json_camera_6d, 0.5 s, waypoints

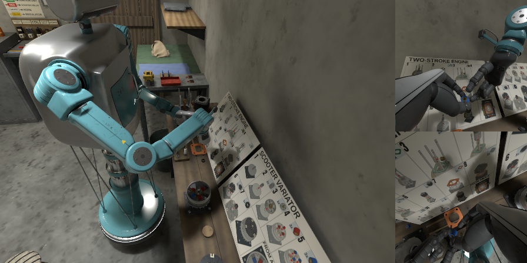R 3 9 998, -35 -15 92, 39 88 29, 15, tips 15 25 124, 15 67 125, 6 43 74. L -9 -1 1023, 39 91 -13, -92 40 4, 5, tips 16 -33 125, 16 -62 126, 7 -44 66. Base. Camera 836, 6 -75 -66
{"right": {"position": [0.003, 0.009, 0.998], "rotation": [0.852, -0.458, 0.252, 0.387, 0.877, 0.286], "gripper": 0.015, "thumb": [0.015, 0.025, 0.124], "index": [0.015, 0.067, 0.125], "middle": [0.006, 0.043, 0.074]}, "left": {"position": [-0.009, -0.001, 1.023], "rotation": [-0.091, -0.102, -0.991, -0.917, 0.396, 0.044], "gripper": 0.005, "thumb": [0.016, -0.033, 0.125], "index": [0.016, -0.062, 0.126], "middle": [0.007, -0.044, 0.066]}, "base": [0.000, 0.000, 0.000]}

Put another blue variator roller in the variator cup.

{"right": {"position": [-0.001, 0.007, 1.010], "rotation": [0.853, -0.458, 0.252, 0.387, 0.877, 0.286], "gripper": 0.015, "thumb": [0.016, 0.025, 0.124], "index": [0.015, 0.068, 0.125], "middle": [0.006, 0.043, 0.074]}, "left": {"position": [-0.009, -0.001, 1.023], "rotation": [-0.092, -0.102, -0.991, -0.917, 0.396, 0.044], "gripper": 0.000, "thumb": [0.016, -0.038, 0.123], "index": [0.016, -0.056, 0.125], "middle": [0.007, -0.044, 0.066]}, "base": [0.000, 0.000, 0.000]}
